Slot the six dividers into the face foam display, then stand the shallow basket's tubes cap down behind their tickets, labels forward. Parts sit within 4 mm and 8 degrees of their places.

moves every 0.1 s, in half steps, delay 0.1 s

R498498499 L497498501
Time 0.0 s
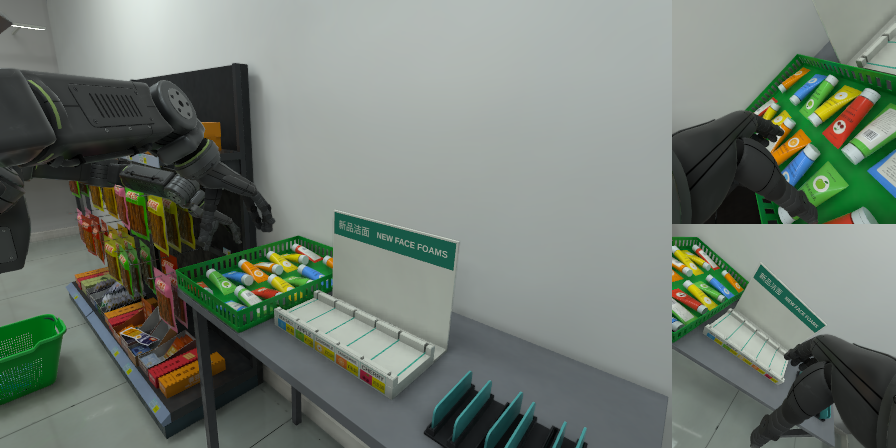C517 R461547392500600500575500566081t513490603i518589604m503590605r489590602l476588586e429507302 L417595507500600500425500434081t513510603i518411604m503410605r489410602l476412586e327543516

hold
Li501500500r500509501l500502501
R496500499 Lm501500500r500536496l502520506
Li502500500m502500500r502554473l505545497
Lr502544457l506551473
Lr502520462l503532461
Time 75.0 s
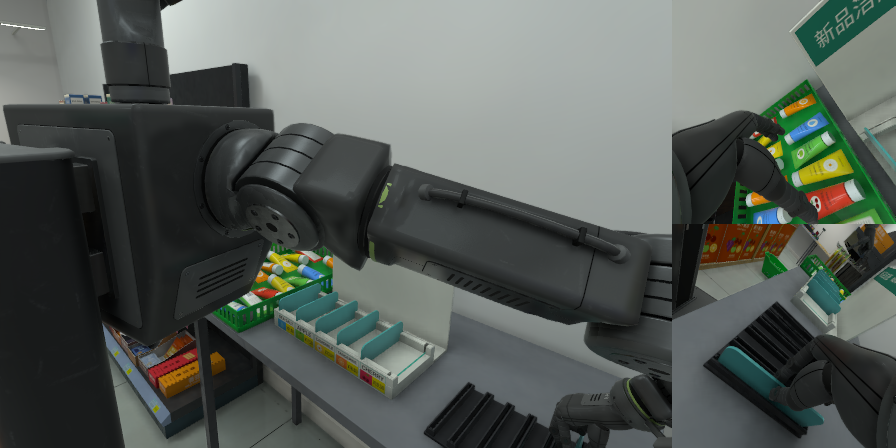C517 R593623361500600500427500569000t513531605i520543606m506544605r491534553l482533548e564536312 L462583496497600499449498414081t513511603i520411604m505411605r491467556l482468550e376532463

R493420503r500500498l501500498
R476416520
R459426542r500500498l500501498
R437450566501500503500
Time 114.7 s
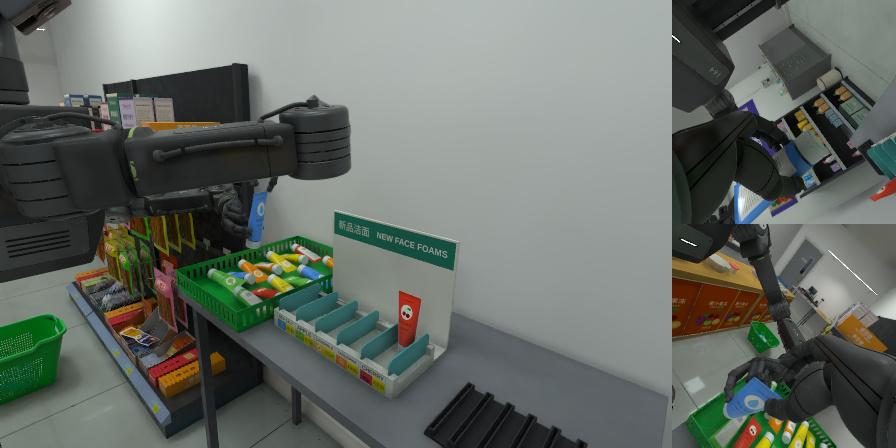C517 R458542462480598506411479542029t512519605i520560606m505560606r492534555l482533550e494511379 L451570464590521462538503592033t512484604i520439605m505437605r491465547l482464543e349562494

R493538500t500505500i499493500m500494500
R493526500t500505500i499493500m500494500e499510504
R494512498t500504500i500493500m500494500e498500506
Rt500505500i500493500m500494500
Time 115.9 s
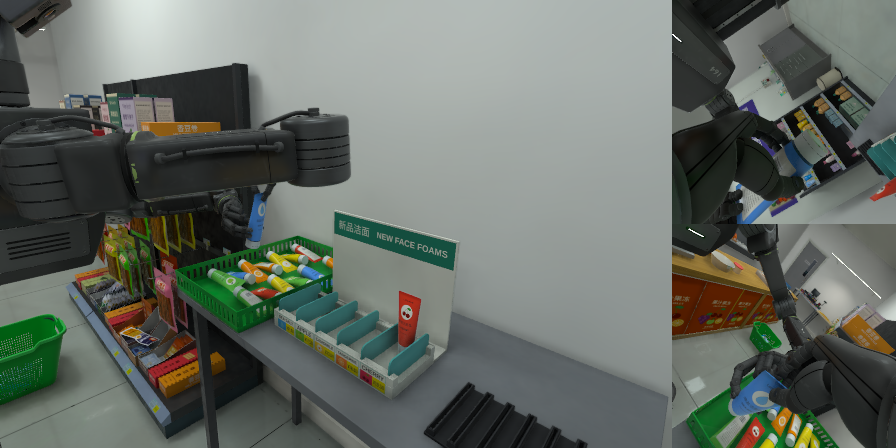C517 R457548463480598506411479540003t513530604i521545606m505545604r492534554l482533548e495514380 L451570464590521462538503592033t512484604i520439605m505437605r491465547l482464543e349563494

Rt501514495i497490496m499495498r500500498 Lt501500500i500501500m500501500
Rr500500498l500500498 L496498499t500501500i500499500m500499500
Lt500501500i500498500m500498500
Ri497492497r500500498l500500498 L486496503t500501500i500497500m500497500
L472492509t500502500i500497500m500497500
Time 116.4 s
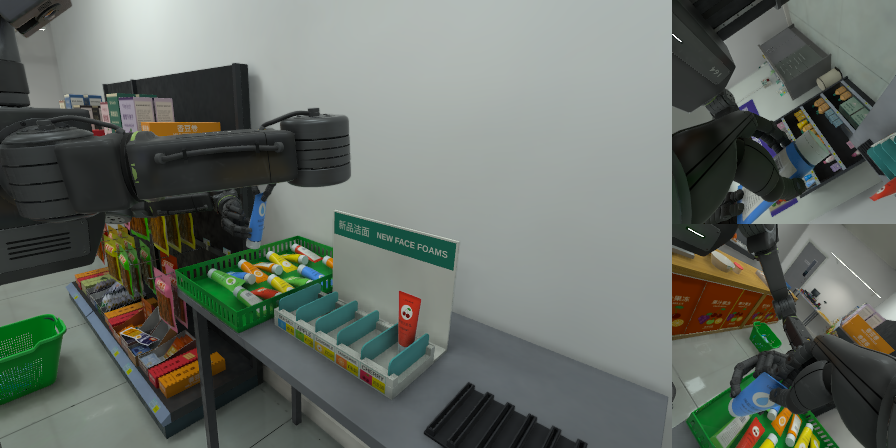C517 R457548463480598506411479540002t512530604i521544606m505545605r492533551l482533546e495514380 L451570465590521462538503592037t512486605i520437605m505435606r491465547l482464543e348563494

R498498499500502500500t503515495r500500498l500501498 L453492519496496502500t500504500i500497500m500497500r500500501l500500501
R498496496500506500500 L441498529491486506500t500503500m500499500r500500503l500502502
R499492494498516499500 L441508532486476510500t500501500r500501503l501502505
R500488490498526499500t503514495i498491496r500501499l500501499 L453516533482468512500i500499500r500501505l500501503
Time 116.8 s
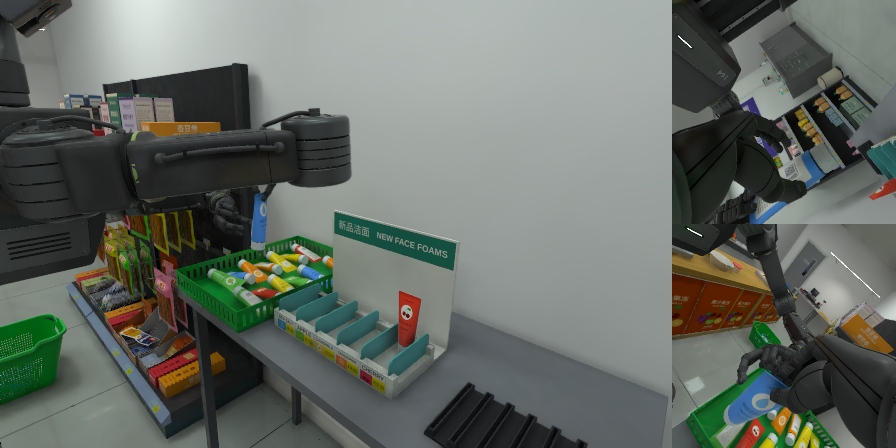C517 R457548463480598506411479541002t512530604i519545606m505546605r492533549l482534544e495514379 L445569468591521464535505593044t512489605i520434605m505432605r492465548l482465544e341562494

R502486487497534498500 L468522529480464515500l501502503
R503484485496540499500 L476524527477462516500r500500503l501501502
R505482486496544499500 L477526526477462516500l501501502
R505480486496548499500i499491497r499501499e502462458 L476526527477460516500r500500502
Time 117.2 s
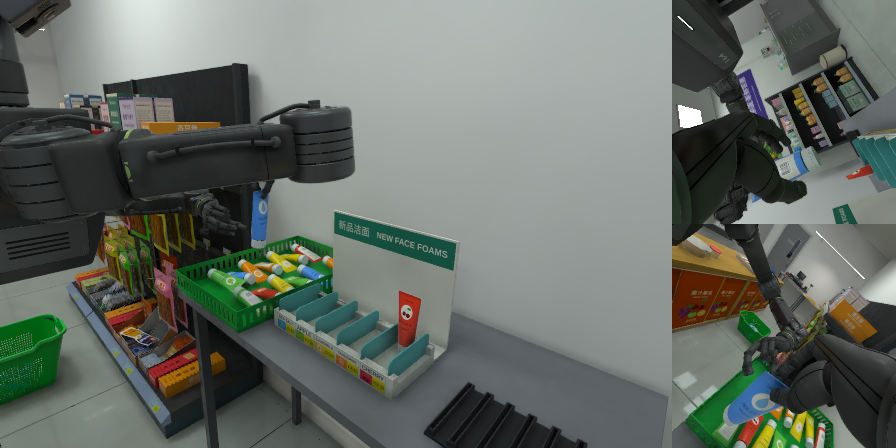C517 R458546461482598508422481559002t512530604i519545606m505546605r492534548l482535543e496510372 L438573475595527483511521597044t512489605i520433605m505433605r492466553l482467548e326561492

R503480485497548498500 L476526527477460516500l500500501
R501480484497546498500 L476526527477460516500l500500501
R501482484497546498500 L477526526477462516500r500500501
R502482487496546499500 L479524527477462516500
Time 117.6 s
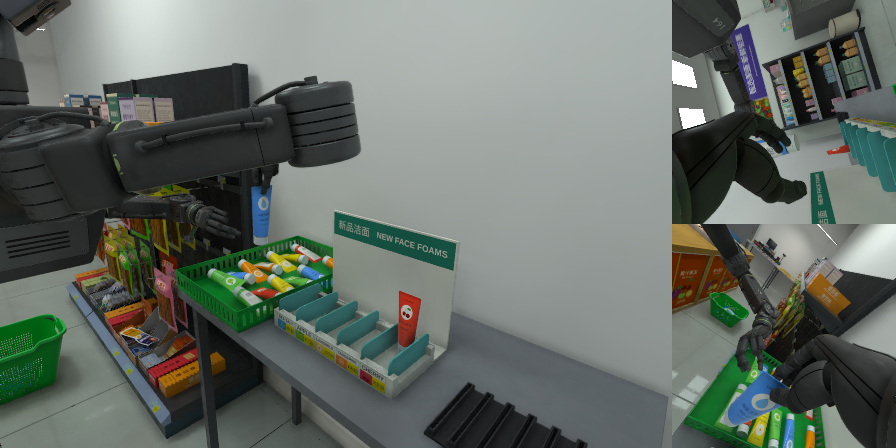C517 R458543459485598510439483577002t512530604i521544606m505546605r491535547l482535543e496504366 L434578480594534499489533594044t512489605i520433605m505433605r492466555l482467550e319560490

R504482488496546499500 L479524527477460516500
R502480487496548499500e483442476 L478524528477460516500
R503480485497548498500 L478524528480460515500
R501480484495548497500 L479524527479460517500
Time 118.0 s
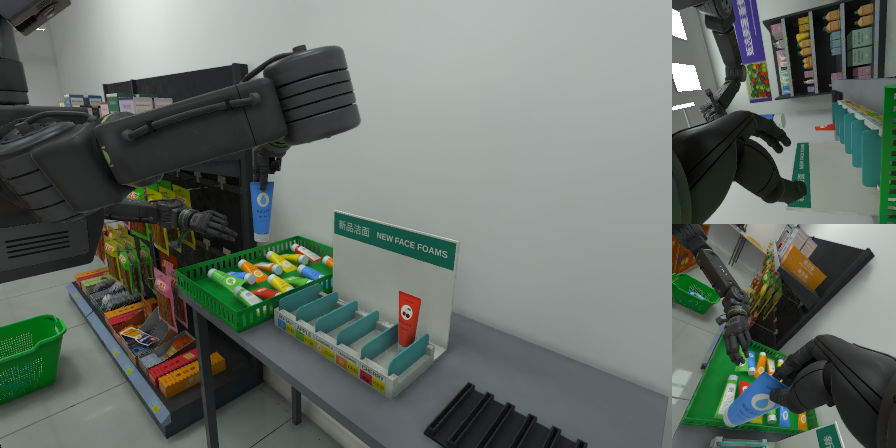C517 R459541457489599511463486592002t512530604i521544606m505546605r491535547l482535543e495496360 L430583485589543515464543583044t512489605i520433605m505433605r492466555l482468550e312558488

R502480487494546498500 L479524527479460517500
R502482487496546499500 L479526527477460516500
R504482488496548499500 L479526530478462514500
R503482485497548498500 L479524530477462516500
